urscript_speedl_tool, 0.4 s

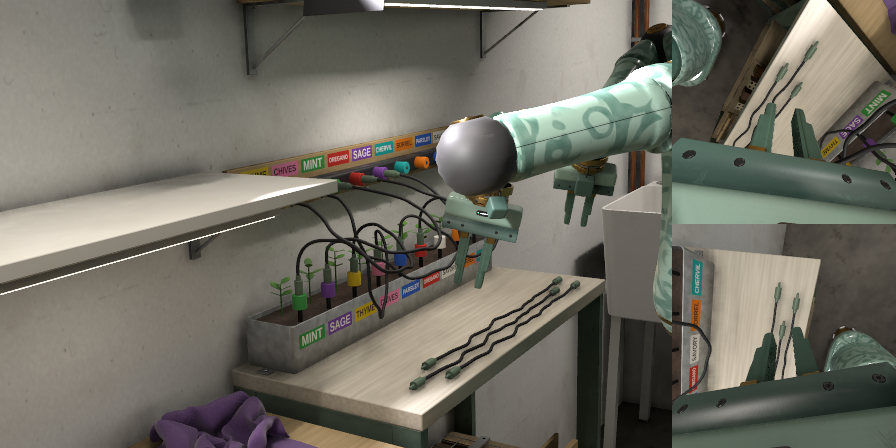R 460 343 1680, -6 92 39, 97 15 -21, 21. L 188 345 1274, -21 98 7, -95 -22 23, 21. Base. Camera 1362, -1 20 98, 100 4 0

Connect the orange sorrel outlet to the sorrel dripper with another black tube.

speedl(in_tool([0.047, 0.047, 0.170, -0.34, 0.14, 0.32]), a=5) # right
rq_move(207) # right
speedl(in_tool([-0.018, -0.012, 0.141, 0.14, 0.50, 0.46]), a=5) # left
rq_move(207) # left
set_base([0.000, 0.000, 0.000])
